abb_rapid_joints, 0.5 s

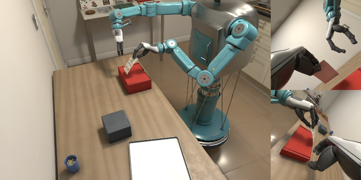R joints 101 22 -85 47 115 -71 -51, 644 -135 165, 0 0 -100, 31 95 0, 34, tips 15 22 124, 21 71 125, 4 72 125. L joints 43 3 -52 106 -45 -68 56, 595 0 181, 82 0 -57, -57 0 -82, 0, tips 15 -41 124, 21 -52 125, 4 -54 124. Torso joints 282. Base. Camera 914 1007 769, -23 -75 -62, -94 33 -6
T_ROB_R: MoveAbsJ [100.5,22.1,-84.9,46.7,115.3,-71.0,-50.9], vmax, fine, tool0;
T_ROB_R: g_MoveTo 34.1;
T_ROB_R: Set_thumb [15.1,22.4,124.0];
T_ROB_R: Set_index [21.3,71.3,125.5];
T_ROB_R: Set_middle [4.1,71.8,125.1];
T_ROB_L: MoveAbsJ [42.7,3.1,-52.1,106.1,-44.9,-68.2,56.5], vmax, fine, tool0;
T_ROB_L: g_MoveTo 0.0;
T_ROB_L: Set_thumb [15.0,-41.2,123.6];
T_ROB_L: Set_index [20.5,-52.0,125.3];
T_ROB_L: Set_middle [3.9,-53.7,124.3];
Set_torso [282.1];
Set_base [0.0,0.0,0.0];

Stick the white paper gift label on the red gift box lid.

T_ROB_R: MoveAbsJ [100.5,22.0,-84.9,46.5,115.3,-71.0,-51.0], vmax, fine, tool0;
T_ROB_R: g_MoveTo 34.0;
T_ROB_R: Set_thumb [15.2,22.2,124.0];
T_ROB_R: Set_index [21.2,71.7,124.7];
T_ROB_R: Set_middle [4.1,71.2,125.1];
T_ROB_L: MoveAbsJ [42.6,2.6,-52.6,106.0,-45.0,-68.2,56.4], vmax, fine, tool0;
T_ROB_L: Set_thumb [16.1,-48.1,121.3];
T_ROB_L: Set_index [20.1,-46.0,123.0];
T_ROB_L: Set_middle [4.1,-51.1,123.1];
